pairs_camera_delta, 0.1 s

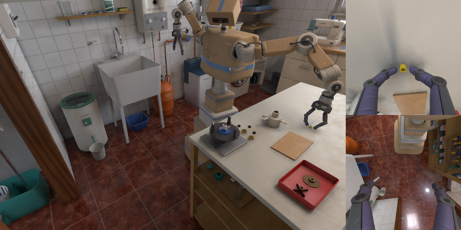R 37 -465 1379, 5 83 55, 39 49 -78, 126, tips 0 -74 146, 0 74 147. L 792 58 1089, -16 89 43, 52 45 -73, 26, tips 0 22 145, 0 -21 146. Base. Camera 702, -5 -84 -55

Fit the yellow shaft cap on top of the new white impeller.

R: position x=+0 y=+0 z=+0 | L: position x=+1 y=+0 z=+0 rotation rx=-5.0 ry=-4.1 rz=+6.7 grip=+1 thumb thumb_x=+0 thumb_y=+1 thumb_z=+1 index index_x=+0 index_y=+0 index_z=+1 | base forward=+0 left=+0 turn_left=+0.0
